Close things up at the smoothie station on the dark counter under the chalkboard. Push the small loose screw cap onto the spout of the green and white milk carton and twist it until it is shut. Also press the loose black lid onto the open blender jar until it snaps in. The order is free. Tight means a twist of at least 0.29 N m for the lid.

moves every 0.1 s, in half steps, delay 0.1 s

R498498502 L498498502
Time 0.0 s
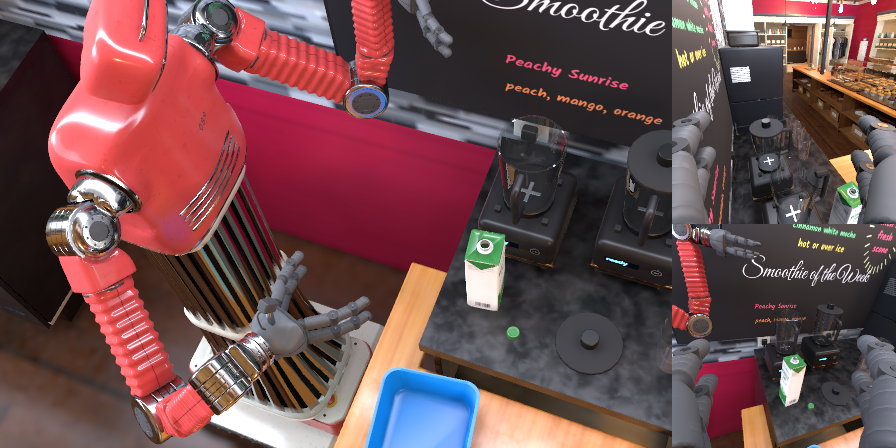C560 R448818402568519571573488433126t518426647i518574647m482574647r482426647e363874374 L514796518575513436435504424126t518574647i518426647m482426647r482574647e459868542

R498500502 L498500502
R498508500e489506491 L498506500e500512506
R498518500e483512485 L498516500e499522510
R498528500e483522485 L498528500e499534512
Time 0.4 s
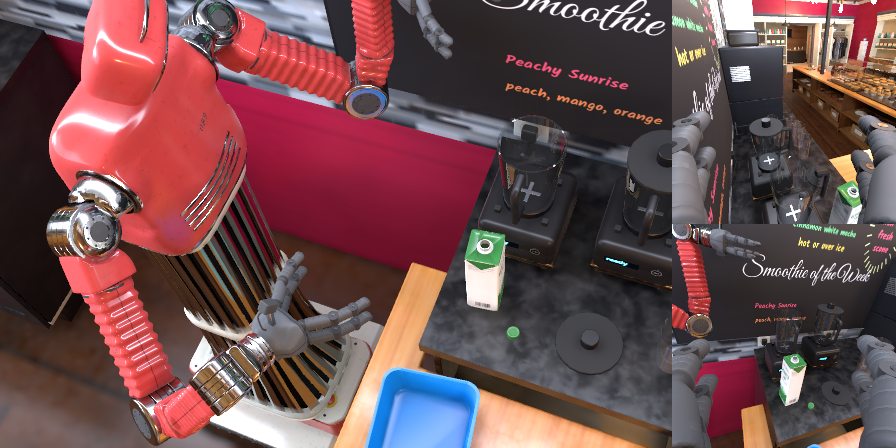C560 R448820402568519571573488433126t518426647i518574647m482574647r482426647e362874373 L514798518575513436435503424126t518574647i518426647m482426647r482574647e458869542

R498534500e485530487 L498536502e499542512
R498544502e485538491 L498544502e495548510
R500548502e484540495 L498548500e491552509
R498544500e488538495 L498544500e493548508
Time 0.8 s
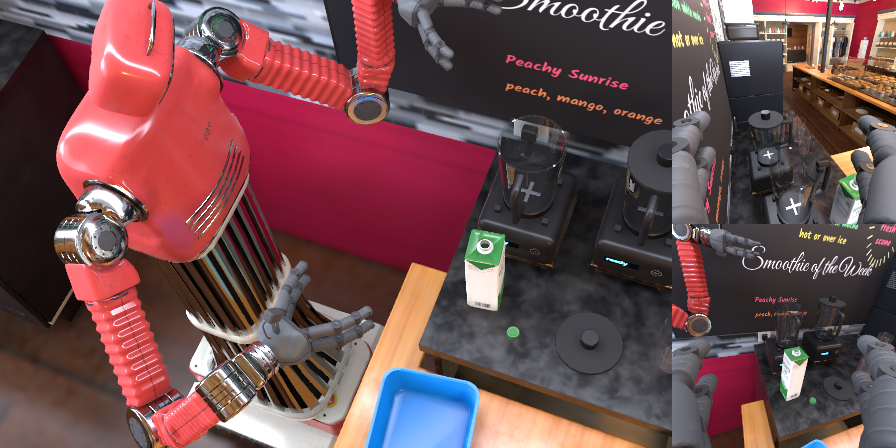C560 R448829402568519571573488433126t518426647i518574647m482574647r482426647e359880370 L514807518575513436435503424126t518574647i518426647m482426647r482574647e458878544

R498538500e490536493 L498538500e500542506
R498538502e492536493 L498538502e502542506
R498538502e494538494 L500538502e500544506
R498540500e494540496 L500540502e500544506
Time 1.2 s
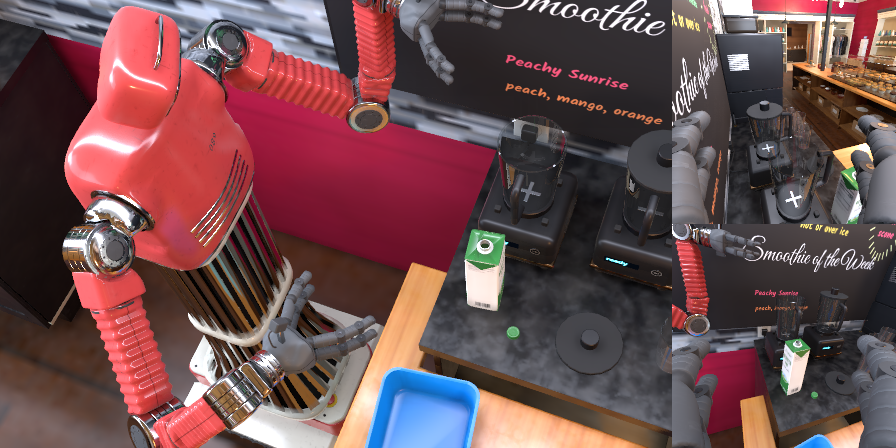C560 R448838402568519571573488433126t518426647i518574647m482574647r482426647e357888369 L514817518575513436435504424126t518574647i518426647m482426647r482574647e457888546

R498542500e494540496 L498540500e500544506
R500544500e492542495 L498544500e498548506
R500540502e494540496 L498540500e500544506
R498534502e496536494 L498536502e502540506
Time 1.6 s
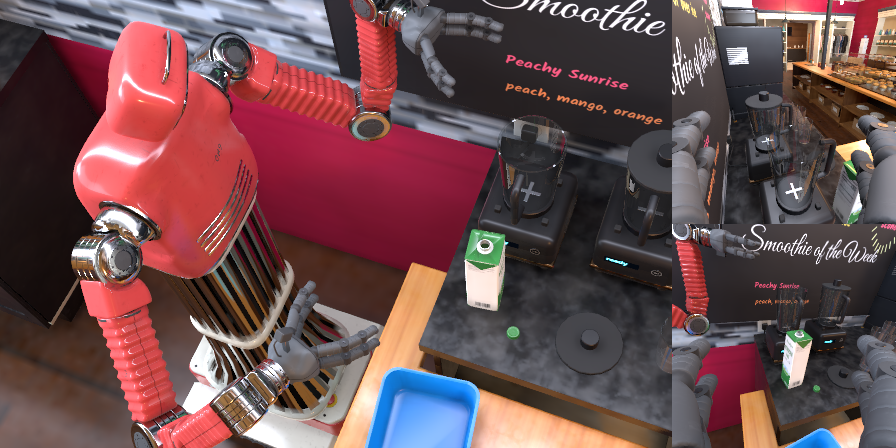C560 R448847402568519571573488433126t518426647i518574647m482574647r482426647e355897368 L514826518575513436435503424126t518574647i518426647m482426647r482574647e457897547

R498540502e496540496 L498540502e502544506
R498542500e496540496 L498542502e502544506
R498542500e494540496 L500542500e502544506
R498538500e496540496 L500540500e502544506
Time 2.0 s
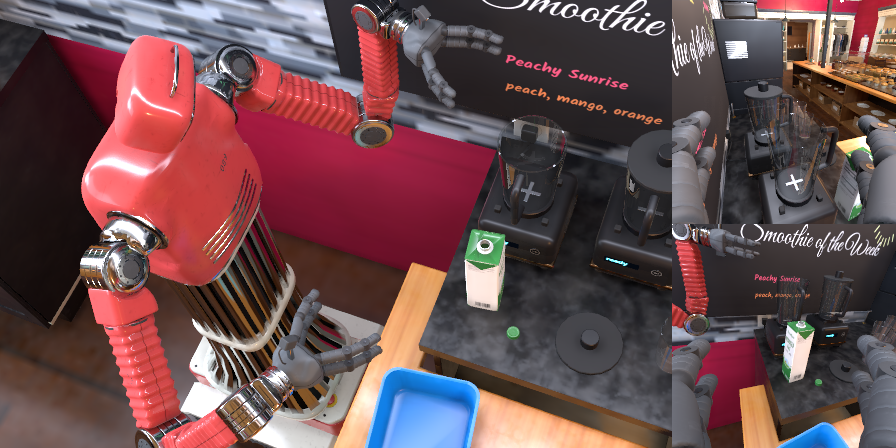C560 R448856402568519571573488433126t518426647i518574647m482574647r482426647e354905367 L514835518575513436435504424126t518574647i518426647m482426647r482574647e458907549

R498538502e496540496 L498538500e504542506
R498540500e496540494 L498538500e501542508
R500540500e494540494 L498540500e501544508
R500540500e496540494 L498540502e501544508
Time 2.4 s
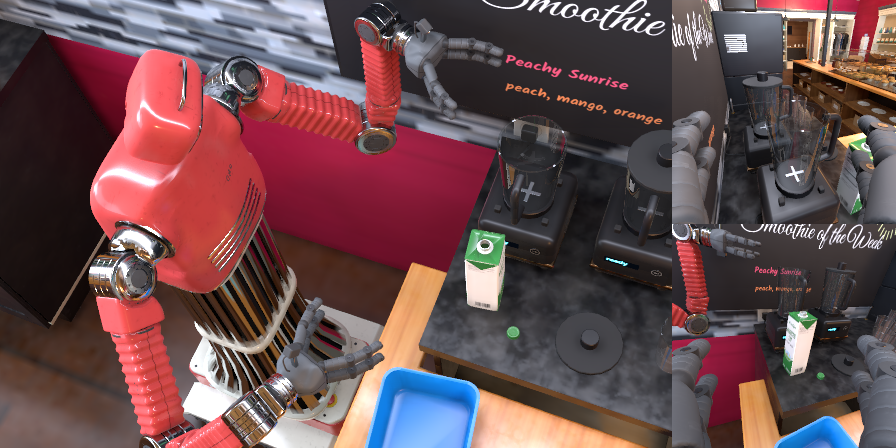C560 R448867402568519571573488433126t518426647i518574647m482574647r482426647e353916366 L514845518575513436435503424126t518574647i518426647m482426647r482574647e458918550

R498540502e496540494 L498540502e503544508
R498538502e496538494 L498536502e505542510
R498530500e499534492 L498530500e509534511
R498522500e501526490 L498522500e509528511
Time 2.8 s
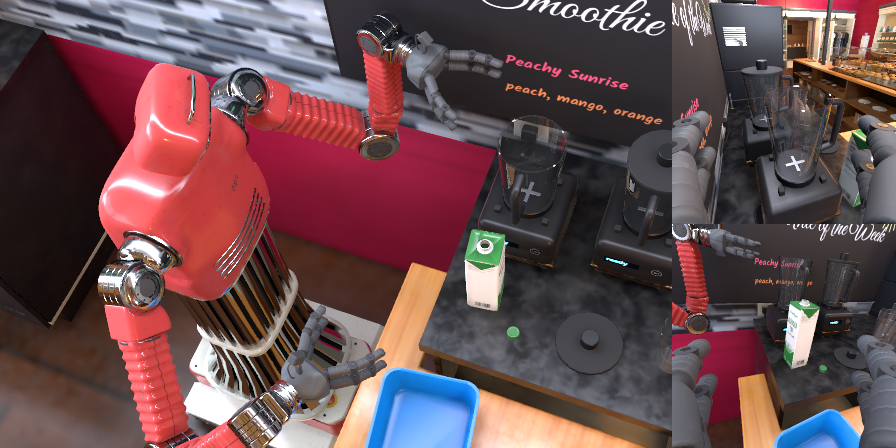C560 R448874402568519571573488433126t518426647i518574647m482574647r482426647e353922365 L514853518576513436435503424126t518574647i518426647m482426647r482574647e459925552

R498510502e499512492 L498510500e505516510
L498502502e499506510
hold
hold
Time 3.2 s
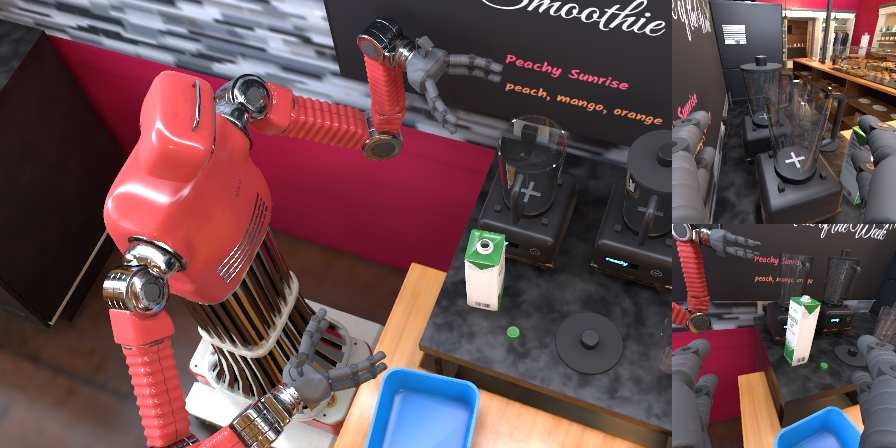C560 R448876402568519571573488433126t518426647i518574647m482574647r482426647e353925363 L514855518575513436435504424126t518574647i518426647m482426647r482574647e460928554

hold
hold
R525504510502494500500t500502500i500498500m500498500r500502500 L493500487500498502500t500497500i500503500m500503500r500497500
R553510520504488502500t500506500i500494500m500494500r500506500 L486500475500494502500t500494500i500506500m500506500r500494500
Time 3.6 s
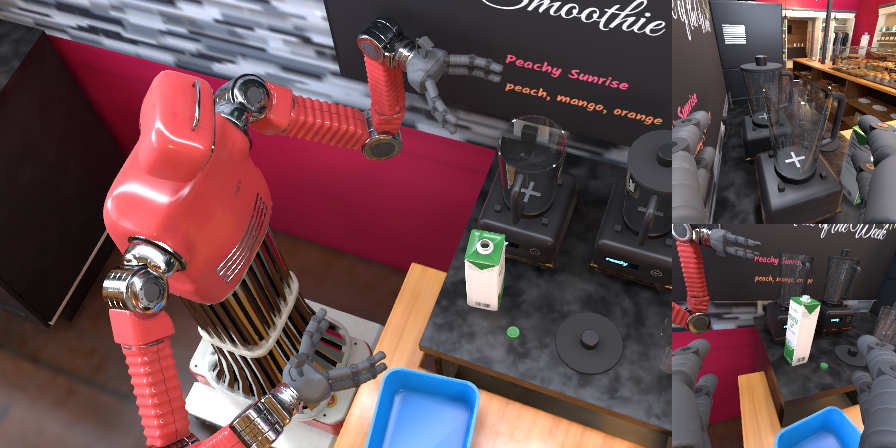C560 R449877402568519571574488433126t518426647i518574647m482574647r482426647e352925363 L514855518576513436435503424126t518574647i518426647m482426647r482574647e460928554

R578514526504484502500t500509500i500491500m500491500r500509500 L483500461502492504500t500491500i500509500m500509500r500491500
R590516531506482502500t500510500i500490500m500490500r500510500 L481500455502492504500t500490500i500510500m500510500r500490500
R598516535506480502500t500503501i500497501m500497501r500503501 L477498452502490504500t500491500i500510500m500510500r500490500
R598518535506480502500t500509502i500484503m500484503r500516503 L477500452502490504500t500493500i500510500m500510500r500490500
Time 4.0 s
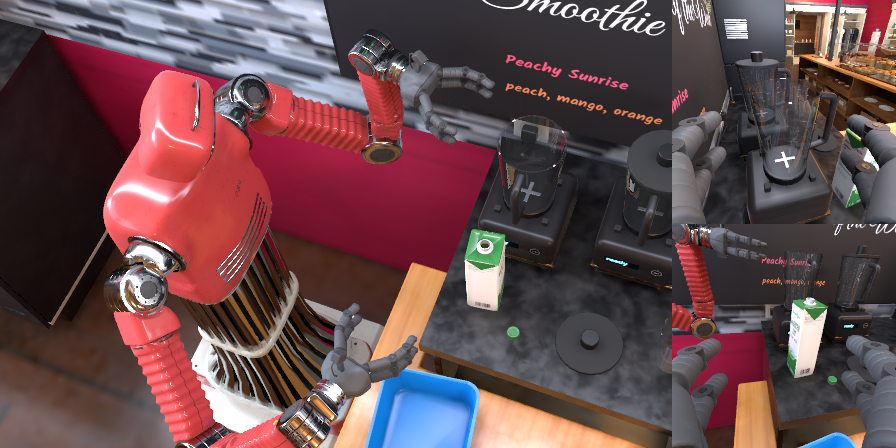C560 R466880408557517580582492443110t518437647i518563647m482563647r482437647e368925367 L511856509579516441439502420109t518562647i518438647m482438647r482562647e461928551

R596518533506480502500t500497499i500499499m500499499r500501499 L477500452502490504500t500495500i500510500m500510500r500490500
R598518535506480502500t500500498i500500498m500500498r500500498 L477500452502490504500t500495500i500511500m500511500r500489500
R596516535506482502500t500499499i500504498m500504498r500496498 L477500454502492506500t500494500i500511500m500511500r500489500
R594518537506482502500t500513501i500484501m500484501r500516501 L477500452502492506500t500493500i500504500m500504500r500496500
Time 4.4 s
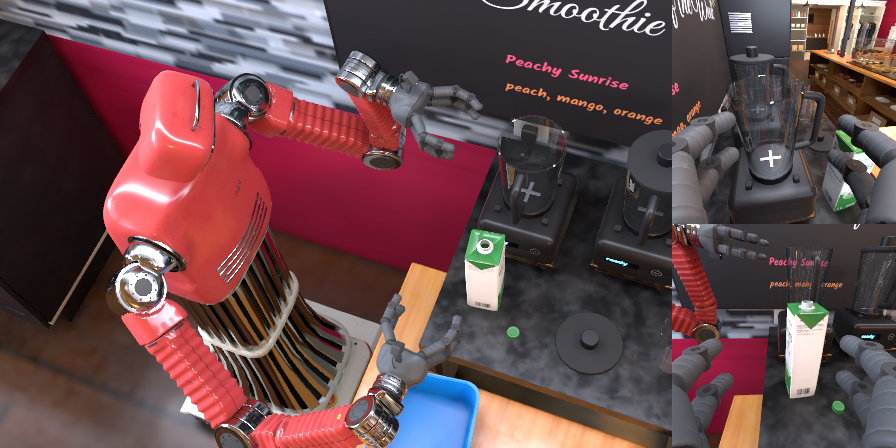C560 R487885416543514589590496457105t518438647i518559647m482559647r482441647e390920375 L506856499583519447446501416088t518555647i518450647m482450647r482550647e463926544

R589522543504482502500t500502500i500501500m500501500r500499500 L477498452502490504500t500492500i500504500m500504500r500496500
R581524550504484502500i500504499m500504499r500496499 L479500454502490504500t500492500i500503500m500503500r500497500
R566524553504488502500 L481500460502492504500t500497500i500511499m500511499r500489499
R549522548502492502500 L484498467500494504500t500503500i500501500m500501500r500499500
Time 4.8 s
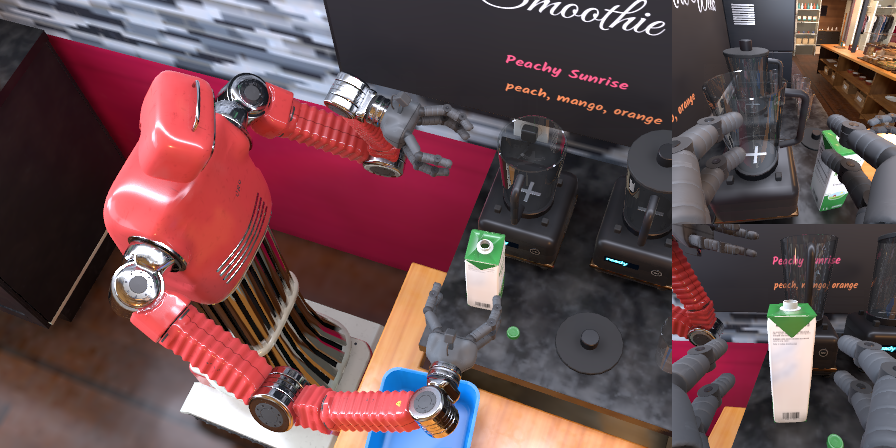C560 R505890425530511595595499470101t518441647i518558647m482558647r482442647e409908387 L502857489585523453452501412073t518545647i518456647m482456647r482544647e464922536

R524512528 L489496481t500501500i500499500m500499500r500501500
R505502508500500500500 Lt500498500i500501500m500501500r500499500
R498498500 Lt500496500i500499500m500499500r500501500
hold
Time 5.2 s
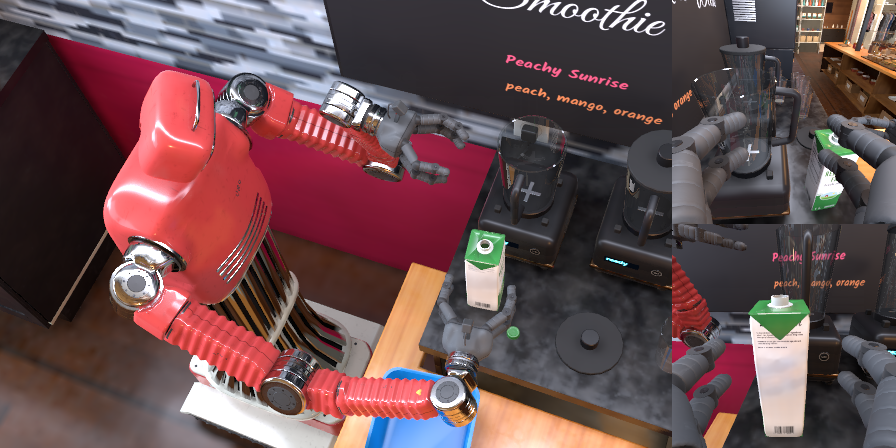C560 R509893430527510596596500472104t518440647i518560646m482560646r482440646e415903394 L501857486586524455454500411070t518545647i518459647m482459647r482541647e465921532

L498498502i500498500m500498500r500502500
hold
R498494500 L496496502
L496496502
hold
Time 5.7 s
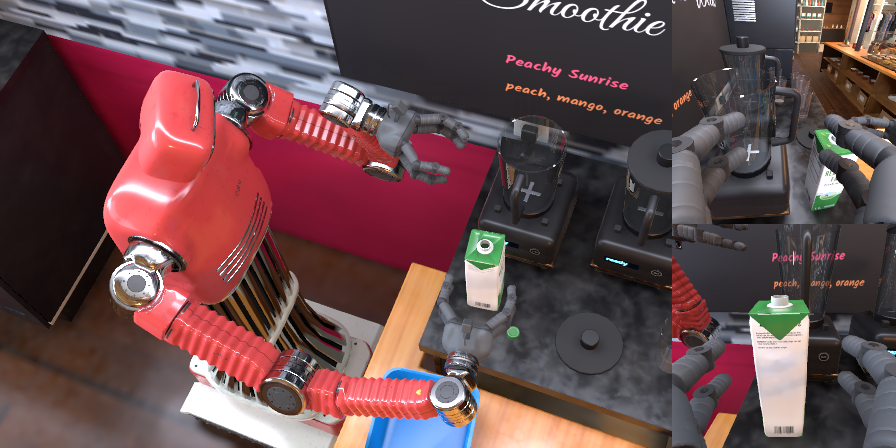C560 R510892430528510596596500472104t518440647i518560646m482560646r482440646e415903394 L501857486586524455454500411070t518543647i518457647m482458647r482543647e465921532

hold
R504502530t500506500i500496500m500496500r500504500
R512510559t500509500i500493500m500493500r500508500
R515514573500502500500t500511500i500490500m500490500r500510500
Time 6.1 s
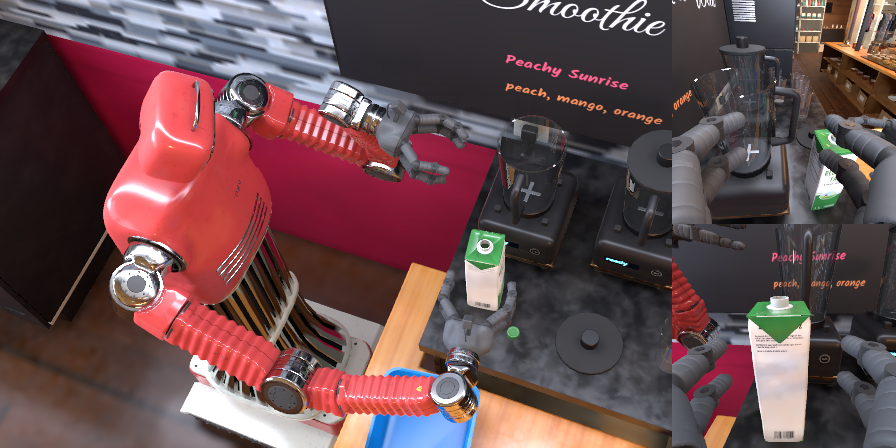C560 R510893434528510596596500472098t518444647i518558646m482558646r482442646e415903394 L501857486586524455454500411070t518543647i518457647m482457647r482543647e465920532

R515512567t500508500i500489500m500489500r500511500
R514506557t500505500i500489500m500489500r500511500
R511504545t500504500i500489500m500489500r500511500
R506502529t500505500i500488500m500488500r500511500
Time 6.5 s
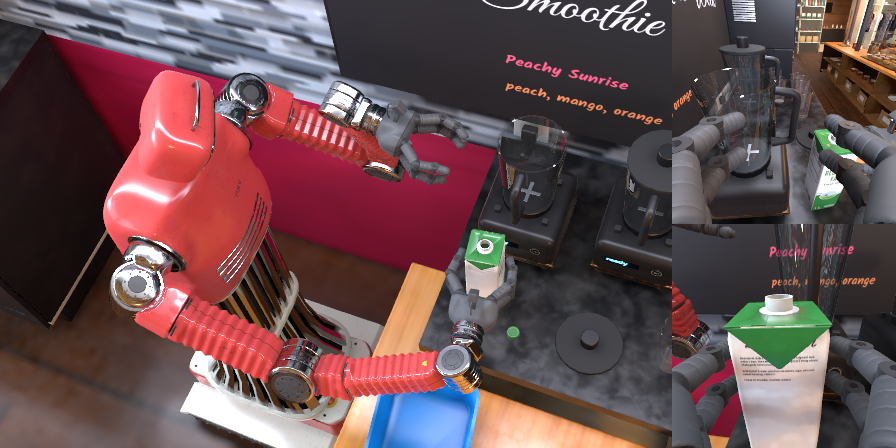C560 R514896448528510595596500471075t518454647i518545646m482545646r482456646e417906401 L501857486586524455454500411070t518543647i518457647m482457647r482543647e465920532

R501498510t500506500i500495500m500495500r500501500
Rt500507500i500499500m500499500r500499500
Rt500501500i500498500m500498500r500502500
Rt500510499i500483498m500483498r500519498
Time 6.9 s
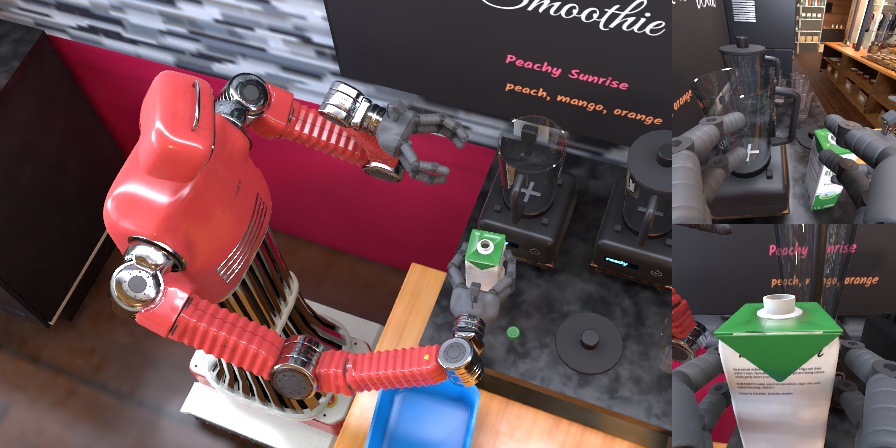C560 R515896450529510595596500471065t518458647i518539646m482539646r482457646e418907403 L501857486586524455454500411070t518543647i518457647m482457647r482543647e465920532

Rt500520496i500468492m500468492r500533493
Rt500528493i500460486m500460486r500542487
Ri500461487m500461487
Ri500462487m500462487
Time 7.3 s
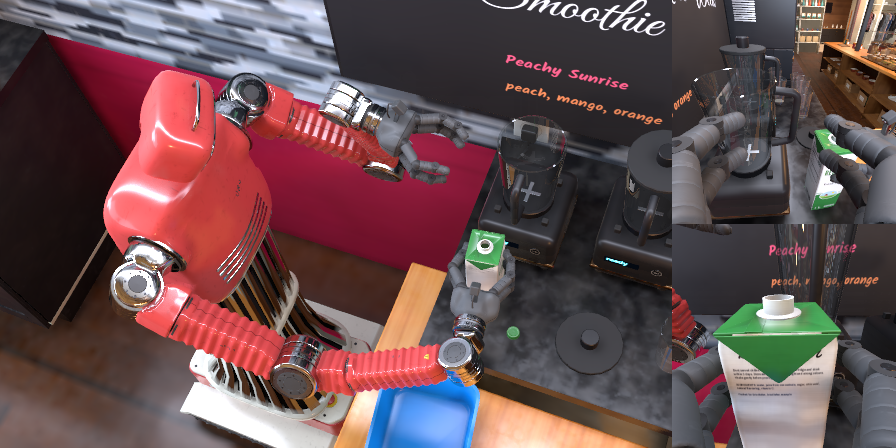C560 R515896450529510595596500471060t518460646i518536646m482536646r482460646e418907403 L501857486586524455454500411070t518543647i518457647m482457647r482543647e465920532

Rr500540488
Rt500526494
hold
Lt500498500i500502500m500502500r500498500
R498488500 Lt500495500i500505500m500505500r500495500
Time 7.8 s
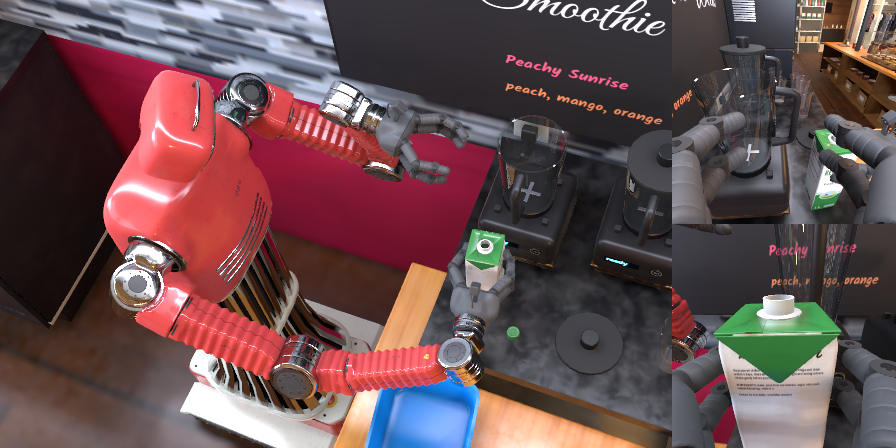C560 R515896450529510595596500471060t518460646i518536646m482536646r482460646e418907403 L501857486586524455454500411070t518543647i518457647m482457647r482543647e465921532

R496478498
R487466487 Lt500499500i500501500m500501500r500499500
R476460474 L494496498t500493499i500510499m500510499r500490499
R461470455 L494506477502500502500t500498500i500501500m500501500r500499500
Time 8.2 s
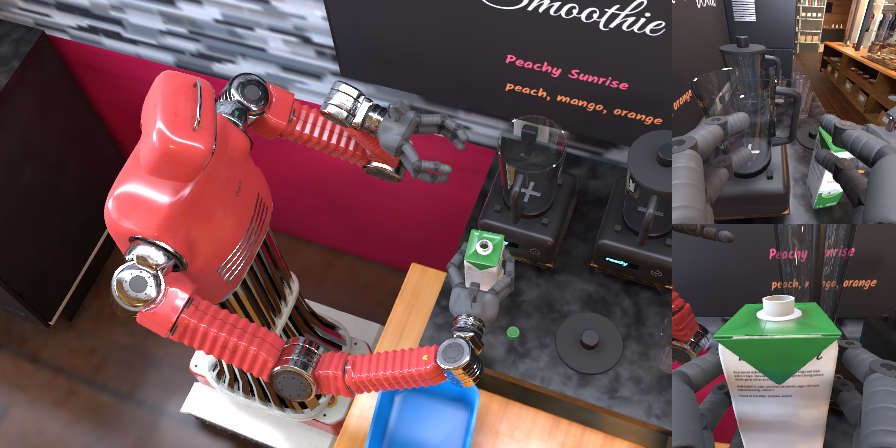C560 R514893448529511595596500471060t518460646i518536646m482536646r482460646e418906401 L501857486586524455454500411062t518539647i518461647m482461647r482539647e465920532

R452482438e471524464 L495518456504500504500t500495499i500507499m500507499r500493499e495504484
R449490430e467526461 L495528433504498506500t500502500i500497500m500497500r500503500e492506473
R449492432e465520459 L494532421503498508500e487506463
R449492434 L498536416503498508500e483508461
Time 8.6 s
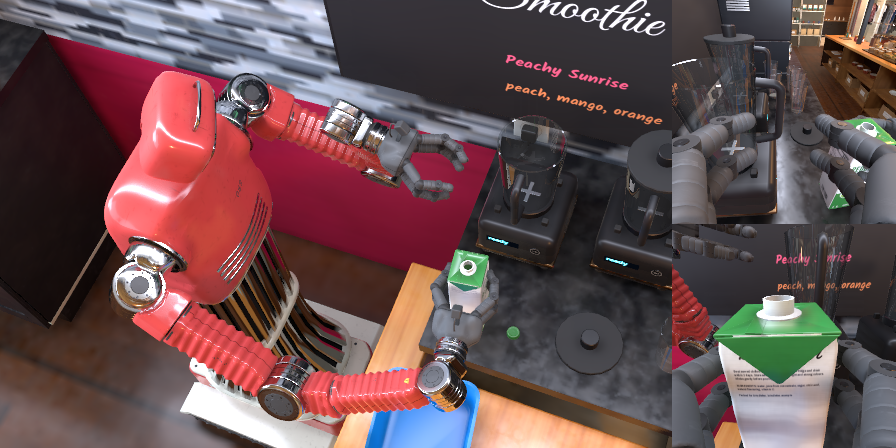C560 R504891435529511595596500471060t518460646i518536646m482536646r482460646e412911394 L501862475585528456454500411054t518536646i518466646m482466646r482534646e464921528

R449492434 L506540418503500508500
R449492432 L520546421505500508500
R449492432 L532552424505500508500
R449492434 L543554433504500506500
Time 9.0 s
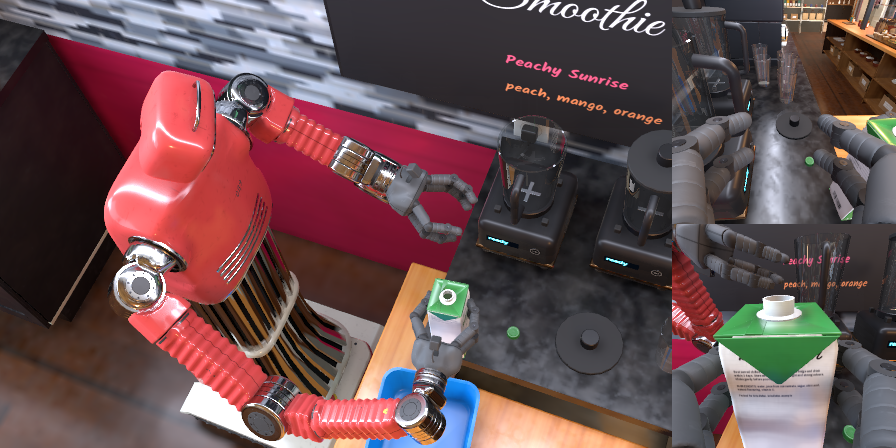C560 R494890420529510595596500471060t518460646i518536646m482536646r482460646e404914385 L504872457584536458455500411058t518537646i518463646m482463646r482537646e460923520

R450492438 L553556440504500506500e490510495
R456494445 L558558442503500508500
R465492455 L560556444501502508500
R480494476 L562556446502502506500
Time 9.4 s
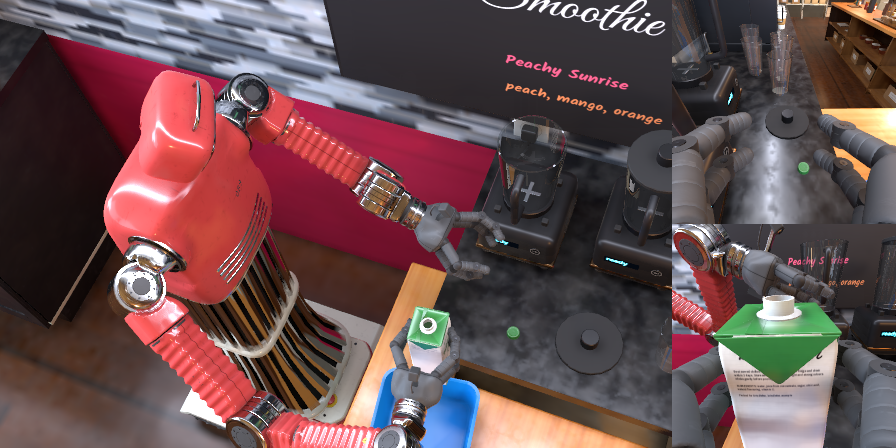C560 R484890407529510595596500471060t518460646i518536646m482536646r482460646e396915378 L516885443581542460456500410058t518537646i518463646m482463646r482537646e458925517

R490492493 L568554447502500506500e501490486
L572552449502500504500
L576550453502500504500
L579546460502502504500
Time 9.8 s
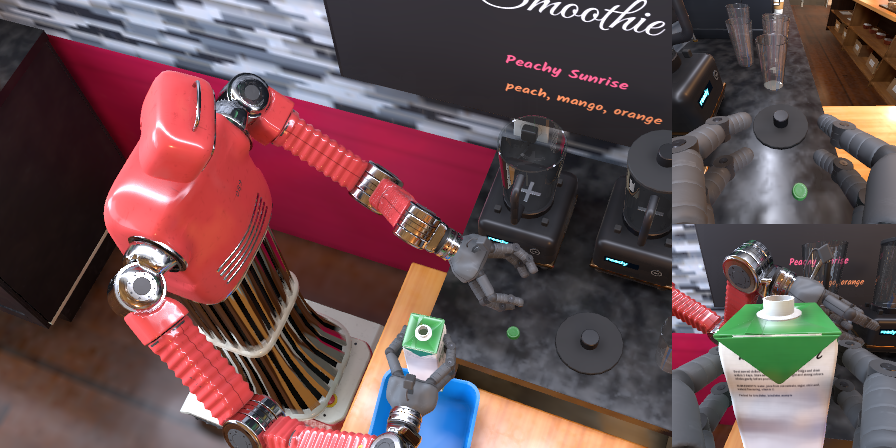C560 R483890405529510595596500471060t518460646i518536646m482536646r482460646e395915376 L531898432579546461456500410058t518537646i518463646m482463646r482537646e457923513

L583542464502502504500
L589542466e516454477
L587538468500500502500e518444473
L576530476
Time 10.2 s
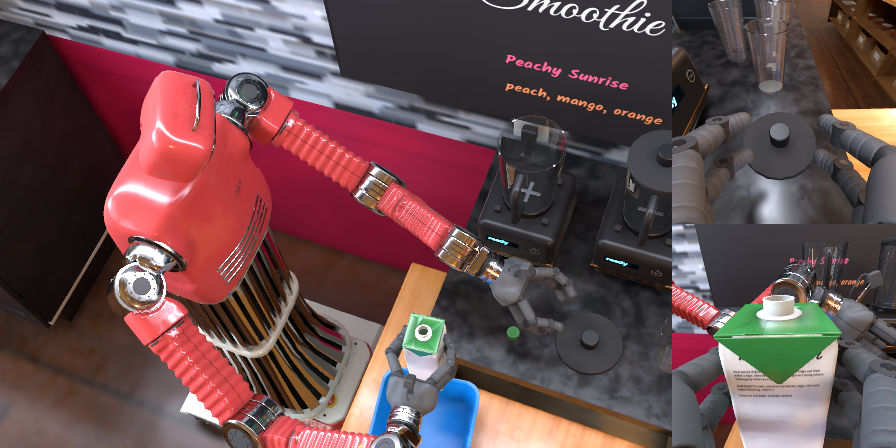C560 R483890405529510595596500471060t518460646i518536646m482536646r482460646e395915376 L552910422578550461455500411058t518537646i518463646m482463646r482537646e460911506

L560522480
L533510490
hold
hold
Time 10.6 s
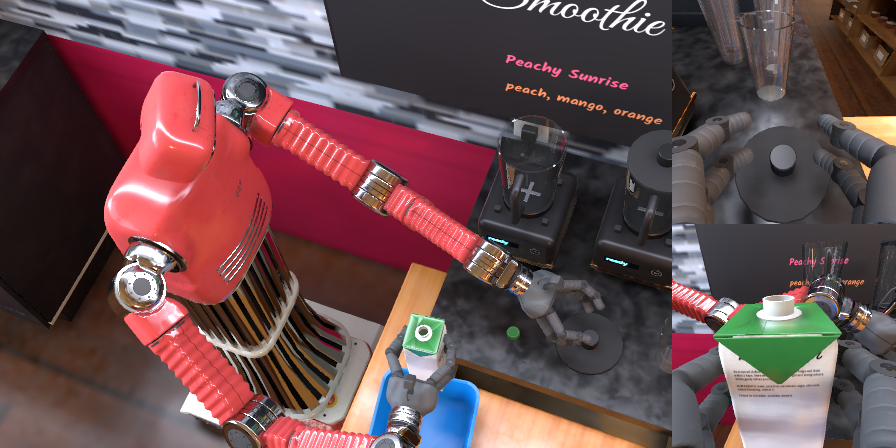C560 R483890405529510595596500471060t518460646i518536646m482536646r482460646e395915376 L560914419578550461455500411058t518537646i518463646m482463646r482537646e461904502

hold
hold
hold
L498492502
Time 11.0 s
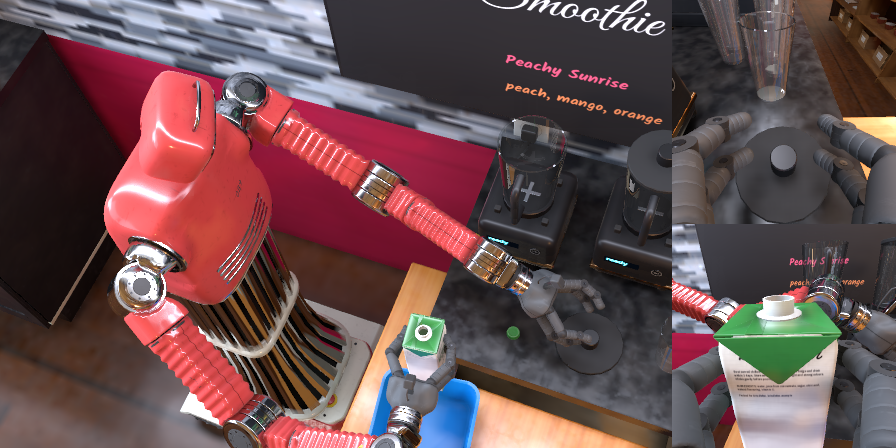C560 R483890405529510595596500471060t518460646i518536646m482536646r482460646e395915376 L560913419578550461455500411058t518537646i518463646m482463646r482537646e461905502

R496492504
hold
R496494502
hold
